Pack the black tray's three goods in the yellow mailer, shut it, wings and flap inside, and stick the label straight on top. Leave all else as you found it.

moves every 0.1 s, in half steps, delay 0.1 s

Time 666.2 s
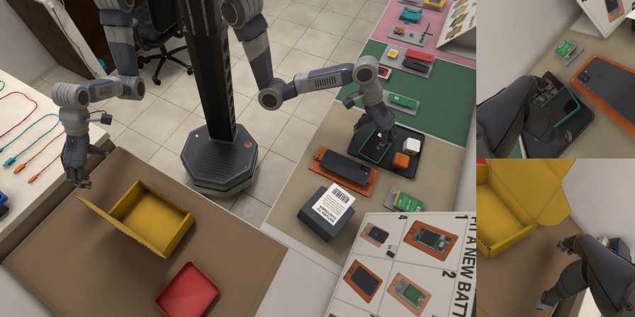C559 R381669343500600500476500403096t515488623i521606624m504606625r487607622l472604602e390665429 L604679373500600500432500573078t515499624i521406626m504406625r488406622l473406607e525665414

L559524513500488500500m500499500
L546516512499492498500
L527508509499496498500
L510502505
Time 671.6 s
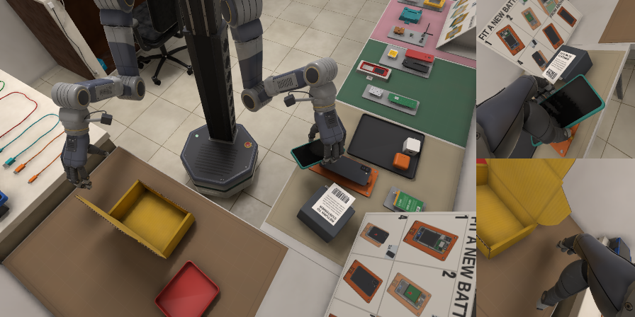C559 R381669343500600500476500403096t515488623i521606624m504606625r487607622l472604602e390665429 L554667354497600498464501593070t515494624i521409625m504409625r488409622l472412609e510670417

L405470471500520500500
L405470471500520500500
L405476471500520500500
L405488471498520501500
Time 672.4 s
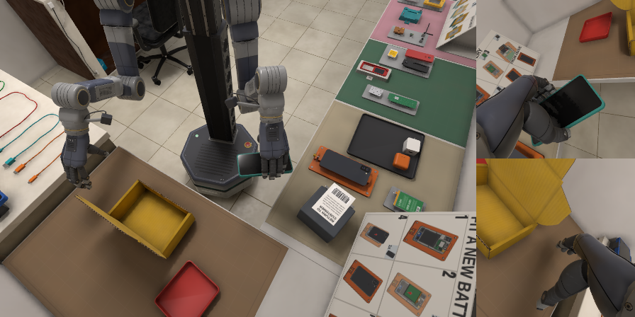C559 R381669343500600500476500403096t515488623i521606624m504606625r487607622l472604602e390665429 L511660340498600499494501600070t515494624i521409625m504409625r488409622l472412609e504669413

L403514471500520500500
L403514471498520501500
L402514470498520501500
L404514469499520498500
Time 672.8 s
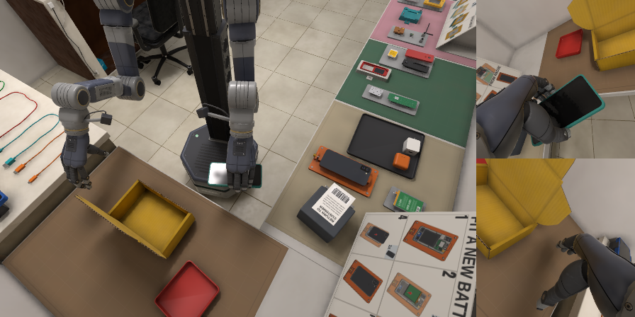C559 R380669343500600500476500403096t515488623i521606624m504606625r487607622l472604602e390665429 L489664333498600500510501600070t515494624i521409625m504409625r488409622l472412609e500669411

L405514471499520498500
L402514470498520501500
L402514470498520501500
L405514471500520500500
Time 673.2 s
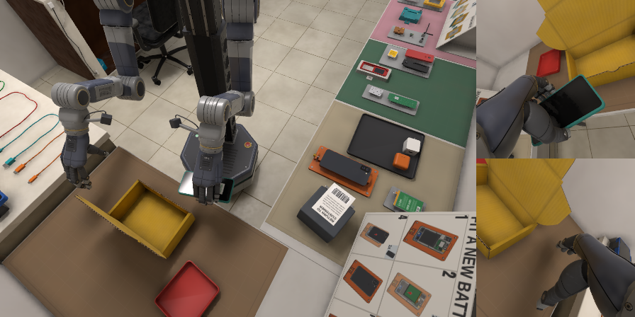C559 R380669343500600500476500403096t515488623i521606624m504606625r487607622l472604602e390665429 L467668325499600500525500597070t515494624i521409625m504409625r488409622l472412609e496667406

L404512469500520500500t499471496i499517500m501509499r500504500
L404512469498520501500
L405512471498520501500
L409512471498518501500
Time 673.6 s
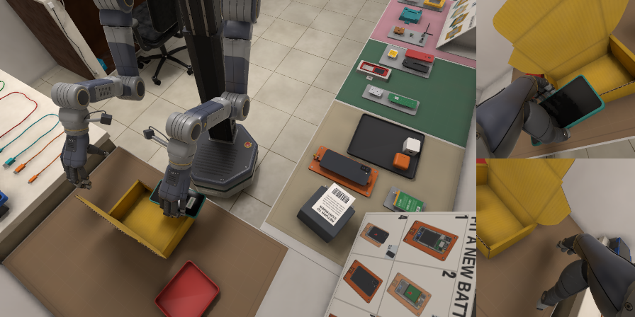C559 R380669343500600500476500403096t515488623i521606624m504606625r487607622l472604602e390665430 L446672318500600501540500592070t514494624i521409625m504409625r488409622l472412609e490662398

L414512473498516501500
L436508480498514501500
L463502487498508501500
L485498495498504501500t501471497m501509500
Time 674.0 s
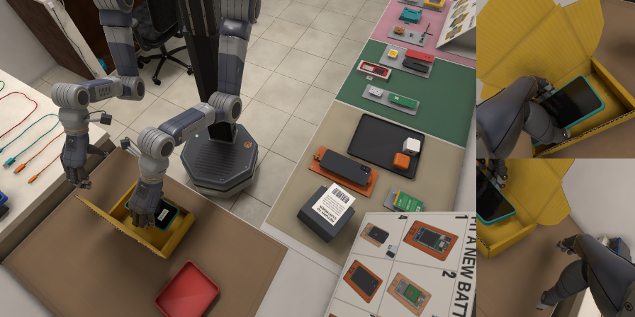C559 R380669343500600500476500403096t515488623i521606624m504606625r487607622l472604602e390665430 L428675313500600501550499586070t514494624i521409625m504409625r488409622l472412609e483655392

hold
L501496502
hold
L501500502
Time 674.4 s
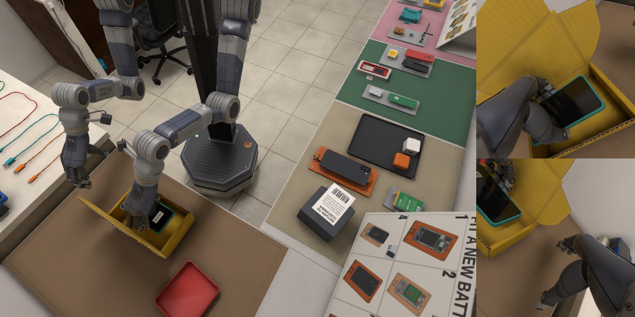C559 R380669343500600500476500403096t515488623i521606624m504606625r487607622l472604602e390665430 L425675311500600500553500585070t514494624i521409625m505409625r488409622l472412609e482654391

L503506501
L503516501
L500534500t502471496i499516500m500509499
L500548500
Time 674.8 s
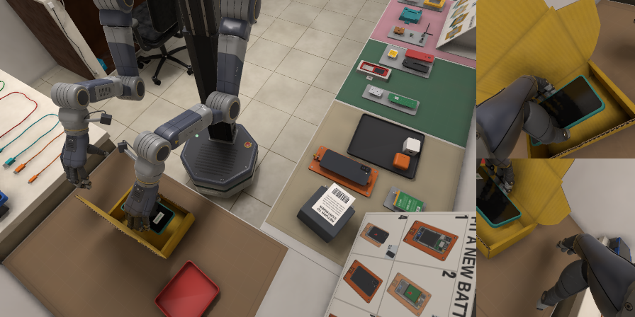C559 R380669343500600500476500403096t515488623i521606624m504606625r487607622l472604602e390665430 L425677311500600500553500585070t514495624i521409625m505409625r488409622l472412609e482655391

L500554500
L498550501
L498542501
L500528500
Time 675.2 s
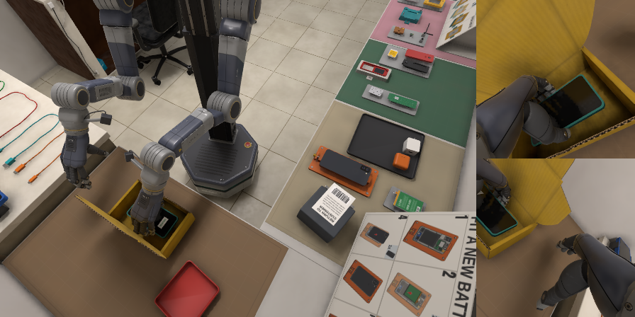C559 R380669343500600500476500403096t515488623i521606624m504606625r487607622l472604602e390665430 L425688311500600500553500585070t515494624i521409625m504409625r488409622l472412609e483657394

L501516502
L501508504t501478499i500513501m500507500
Lt500493500i500504500m500502500r500501500
Lt500501500i500499500m500499500r500499500l500499500
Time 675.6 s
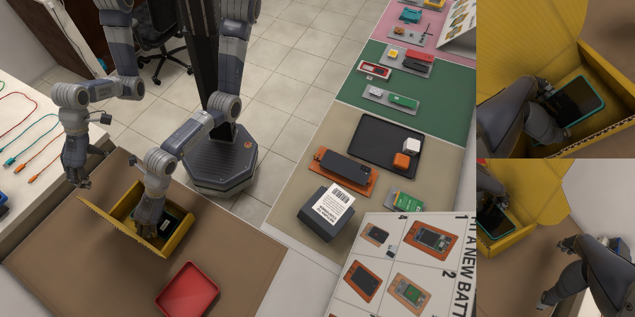C559 R380669343500600500476500403096t515488623i521606624m504606625r487607622l472604602e390665430 L425694310500600500553500585070t516494624i521409625m504409625r488409622l472412609e483658395

Lt500501500i500498500m500498500r500497500l500498499
Lt500502500i500497500m500496500r500496500l500497499
Lt500503500i500496500m500495500r500495500l500496499
Lt500508500i500496500m500492501r500496500l500493497
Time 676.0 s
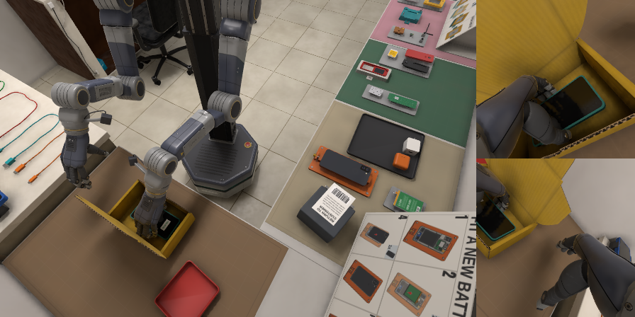C559 R380669343500600500476500403096t515488623i521606624m504606625r487607622l472604602e390665430 L425694310500600499553500585075t516498624i521407625m504407625r488406622l473411609e483658395

Lt500505500i500499500m500492500r500499500l500494498
Lt500502500m500493500
Lt500499500m500495500
hold
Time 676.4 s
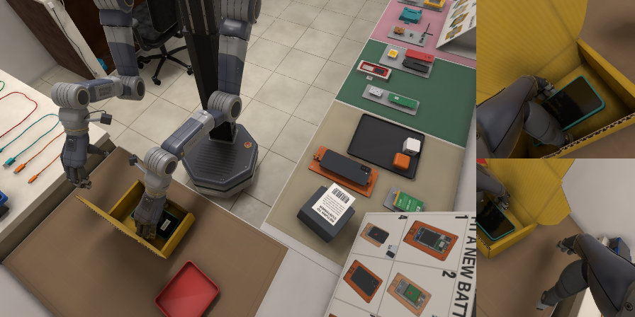C559 R380669343500600500476500403096t515488623i521606624m504606625r487607622l472604602e390665430 L425694311500600499553500585086t515504624i521404625m504401625r487403622l472404606e483658395

hold
R489500504496500501500 L500492500
R476498509493500503500 L501478502
R461498515486500503500 L501452502
R452498519482500503500 L504430505t500495500i500504500m500502499r500504500l500501500
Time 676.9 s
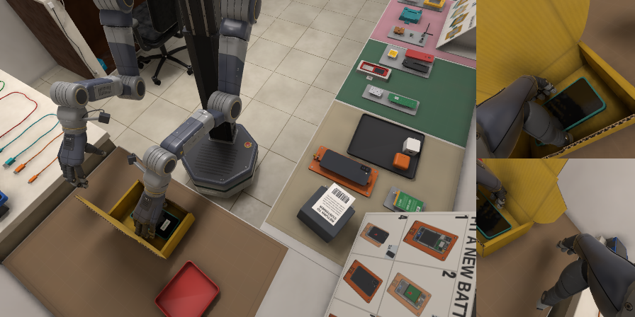C559 R377669344499600496476496403096t515488623i521606624m504606625r487607622l472604602e389666431 L425691311500600500553500585087t515503624i521404625m504398626r487403622l472403606e483658395

R457500517484500504500 L520424512500496500500t500487500i500512500m500511500r500512500l500508503e509490484
R472500511491500504500 L541432516500490500500m500512500r500512500l500508503
R487498505 L568456521502486499500t499495500i500504500m500512500r500505500l500508502
R499498503498500501500 L589474525502482499500t500498500i500501500m500501500r500502500
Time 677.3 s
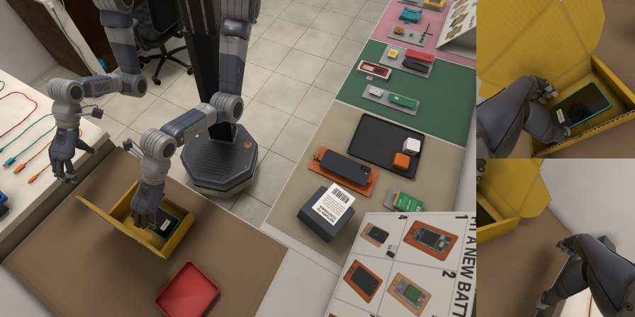C559 R368669346496599487476486404096t515488623i521606624m504606625r487607622l472604602e389669438 L431676313500600499549501587064t516491624i521415625m504409625r488415622l472411609e485657393

R501498502 L599484528502478499500t500488500i500507500m500501500
L604488530502476499500t500499500i501500500m500501500
R501498502 L604490530500476500500t500490500i500505500m500506500
L603490528500476500500t500505500i500498500m500506500
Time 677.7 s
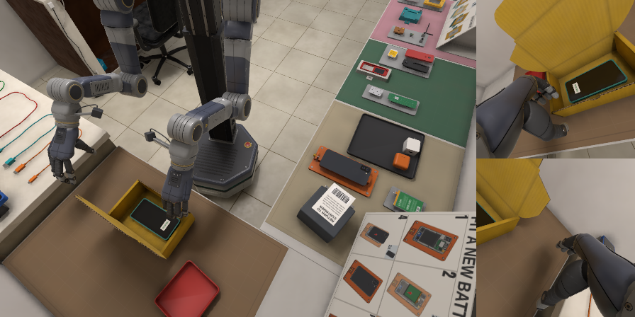C559 R368669346496599486476486404096t515488623i521606624m504606625r487607622l472604602e389669438 L453672319500600499533501594056t515486624i521418626m504412625r488416622l472414609e492663399

L603490528502476499500
L604490530502478499500
L604492530502478499500
L604494530501476497500
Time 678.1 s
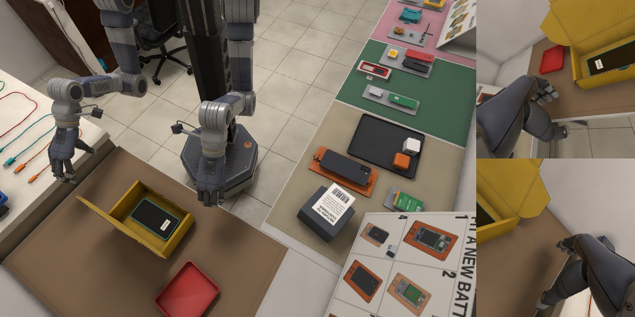C559 R368669346496599486476486404096t515488623i521606624m504606625r487607622l472604602e389669438 L475670325499600500516501599057t515489624i521417626m504417625r488416622l472414609e497667407

L603496528501476497500
L603498528500478500500
L604498530500478500500
L602498531502476499500
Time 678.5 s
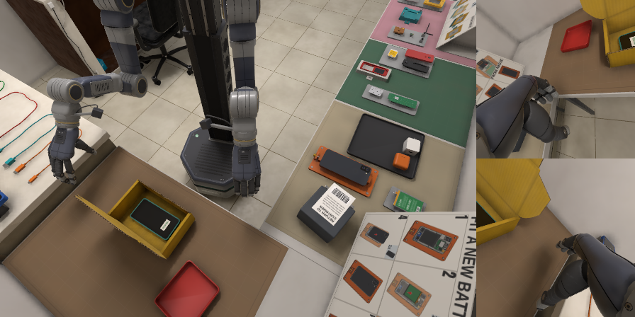C559 R368669346496599486476486404096t515488623i521606624m504606625r487607622l472604602e389669438 L495669330500600499501501600058t515490624i521417626m504417625r488416622l472414609e501670413

L602498529502476499500
L602500529500478500500
L602500529499478498500
L602498531499476498500
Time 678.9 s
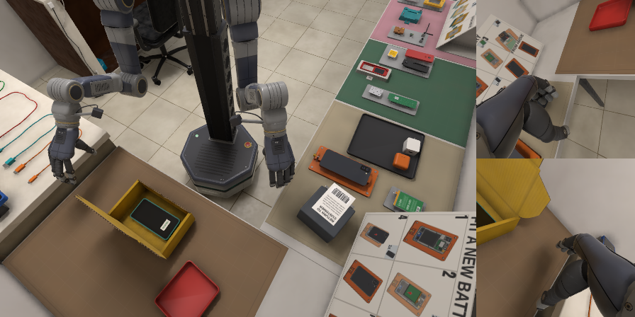C559 R368669346496599486476486404096t515488623i521606624m504606625r487607622l472604602e389669438 L521669337499600500481500598058t515490624i521417626m504417625r488416622l472414609e504671417

L602498531500476500500
L602498529500476500500
L603500528502478499500
L602498529501478497500
